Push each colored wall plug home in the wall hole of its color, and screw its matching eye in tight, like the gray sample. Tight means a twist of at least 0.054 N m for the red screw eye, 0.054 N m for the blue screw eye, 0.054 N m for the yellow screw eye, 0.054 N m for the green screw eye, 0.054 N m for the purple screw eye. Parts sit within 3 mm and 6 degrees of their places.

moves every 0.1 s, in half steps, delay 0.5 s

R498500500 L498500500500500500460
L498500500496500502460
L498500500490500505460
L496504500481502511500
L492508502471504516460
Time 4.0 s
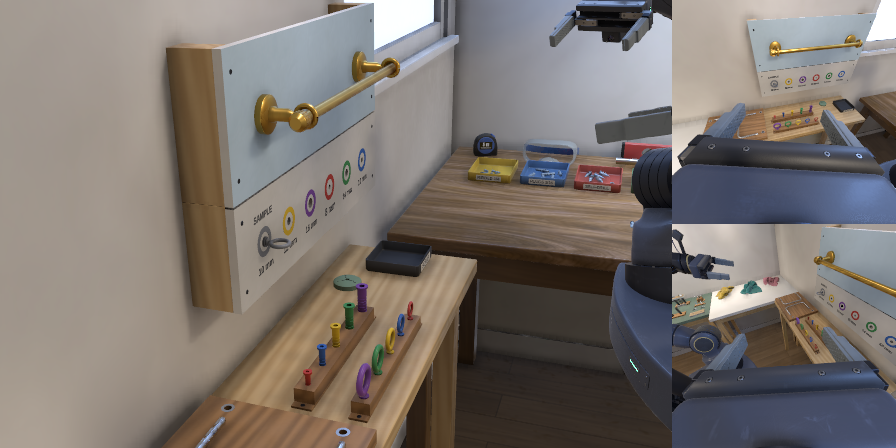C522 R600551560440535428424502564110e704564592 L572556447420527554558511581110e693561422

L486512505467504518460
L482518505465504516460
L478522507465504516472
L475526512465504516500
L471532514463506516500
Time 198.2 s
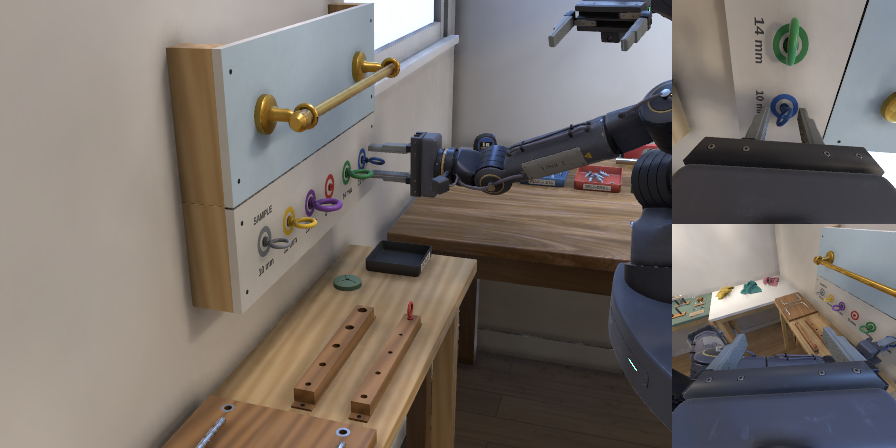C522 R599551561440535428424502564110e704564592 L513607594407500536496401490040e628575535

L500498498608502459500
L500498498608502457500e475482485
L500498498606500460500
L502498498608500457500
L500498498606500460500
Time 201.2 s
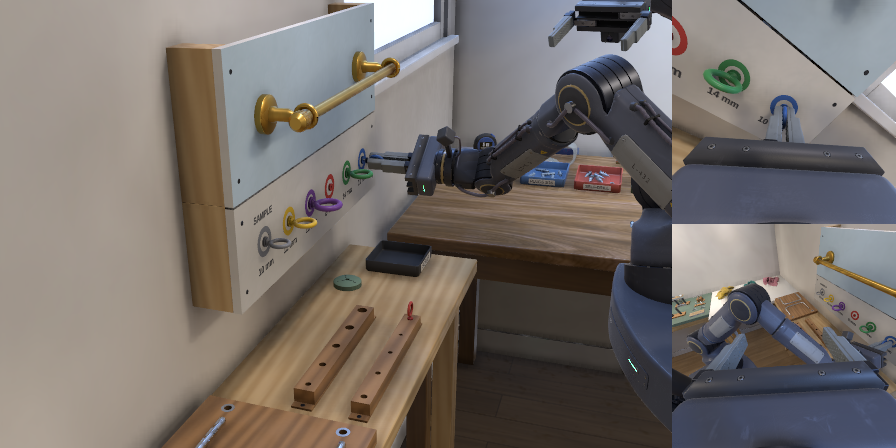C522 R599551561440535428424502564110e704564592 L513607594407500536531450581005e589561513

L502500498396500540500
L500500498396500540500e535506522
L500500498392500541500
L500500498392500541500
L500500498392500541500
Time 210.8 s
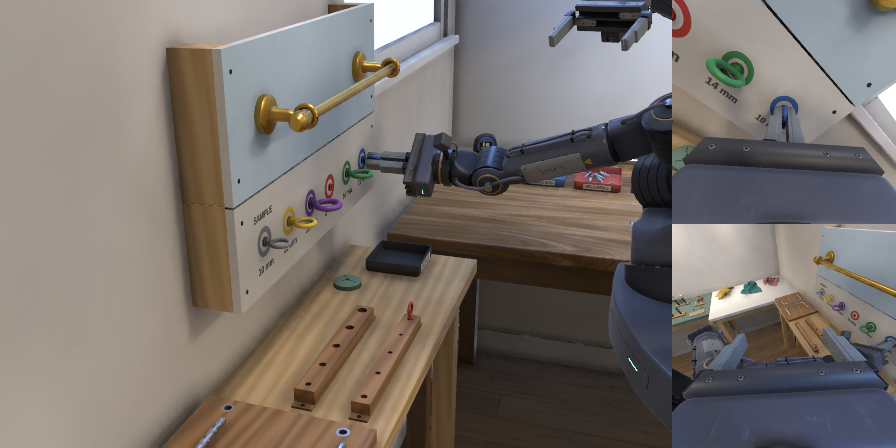C522 R599551561440535428424502564110e704564592 L512607594406500535529441576014e631580537

L502496498608500457500e485480491
L502498498610500457500
L500498496608500459500
L500498496606500460500
L502498498608500459500e481482491
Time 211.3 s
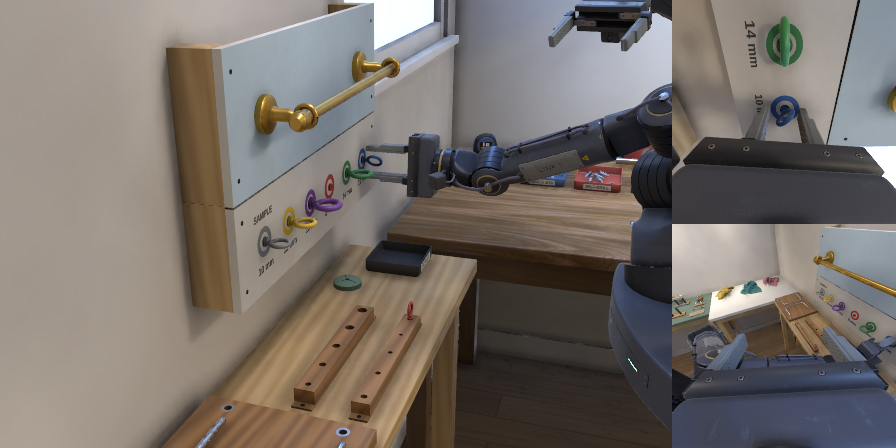C522 R599551561440535428424502564110e704564592 L511607594407500536496401490040e627576535

L500500498606500460500
L500500498608500459500
L500498498606500460500
L502498498608502459500e477484485
L500498498608502459500
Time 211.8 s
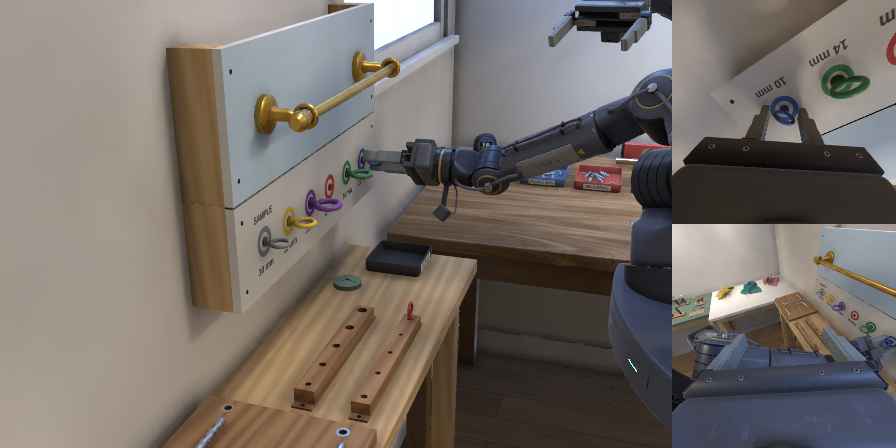C522 R599551561440535428424502564110e704564592 L512607594407500536469451419040e623571532

L500500498606500460500
L500496498606500458500e473486486
L502498498606502460500
L502498498608500459500
L500500498606500460500
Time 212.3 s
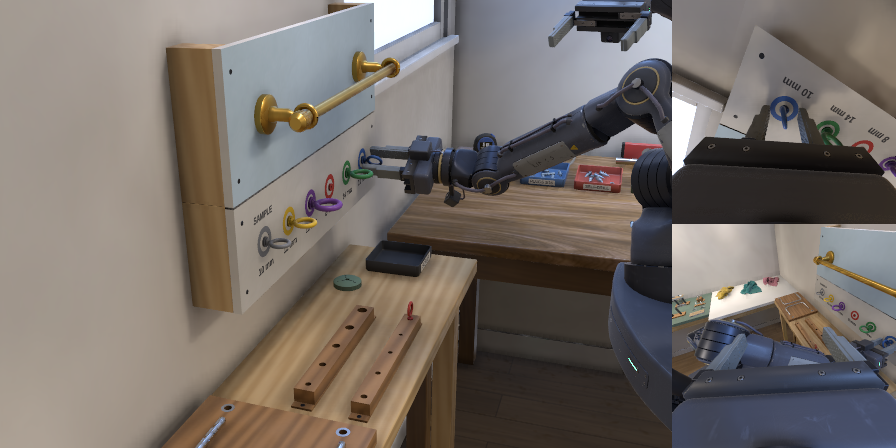C522 R599551561440535428424502564110e704564592 L512607594407500536471560425040e616566528

L500498498610500457500
L500498496610500459500e469494484
L502498498606500460500
L502500498608502459500
L500498498606500460500e467500482
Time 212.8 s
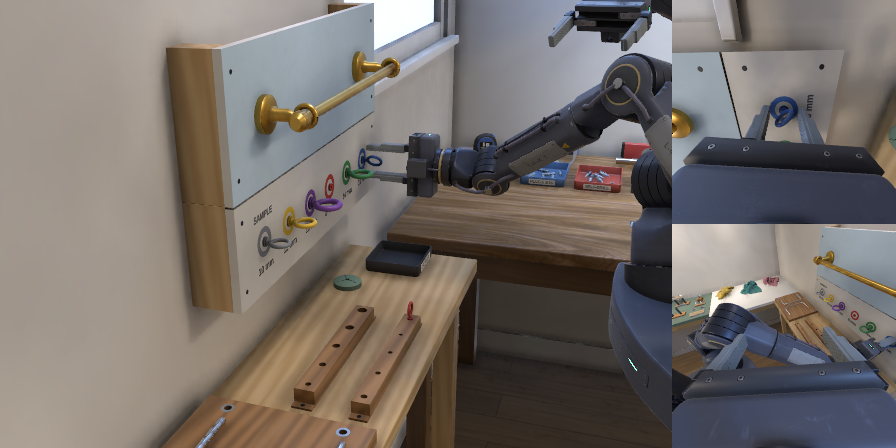C522 R599551561440535428424502564110e704564592 L512607594407500536500600500040e609563525

L500500498606500460500
L502498498608500459460
L500498496606500460500e467504482
L500498498598500462500
L502498498565500476500
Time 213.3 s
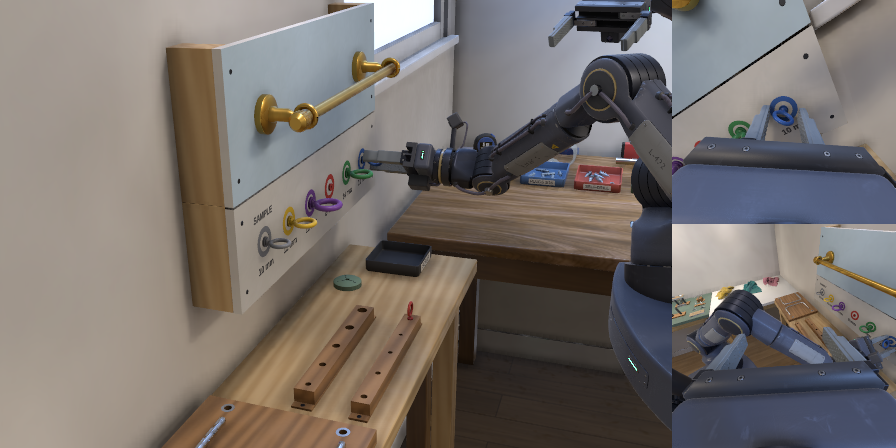C522 R599551561440535428424502564110e704564592 L512607594407500536531549581040e600561519

hold
hold
hold
hold
L502498498500500500500
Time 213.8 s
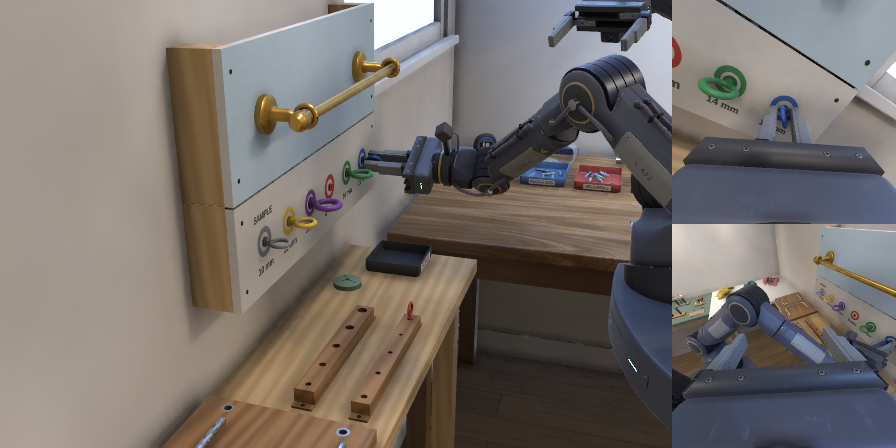C522 R599551561440535428424502564110e704564592 L511607594406500535531454583012e591561514

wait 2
L502498498459500517500
L502498498418500531500e531496518
L502498498400500538500
L502498498398500540500
L502498498398500540500
L502498498398500540500e535502522
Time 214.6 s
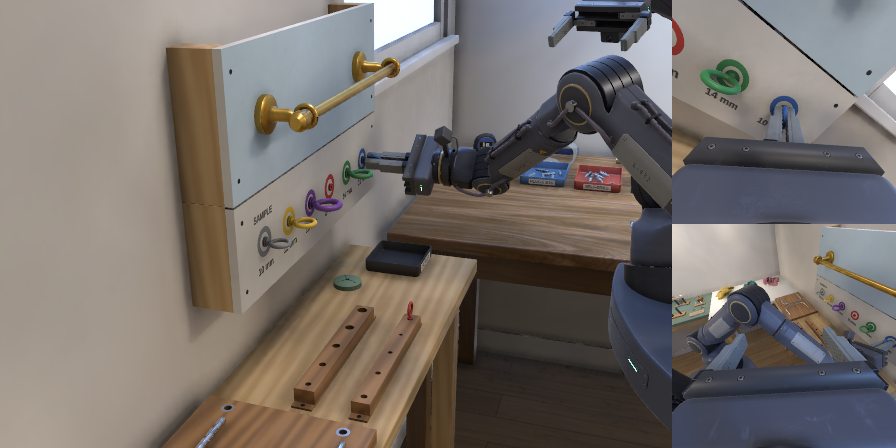C522 R599551561440535428424502564110e704564592 L512607594407500536531453582005e590562514

L502498498400500538500
L502498498398500538500
L502498500400500538500e533508520
L502498500404500538500
L502498500422502531500
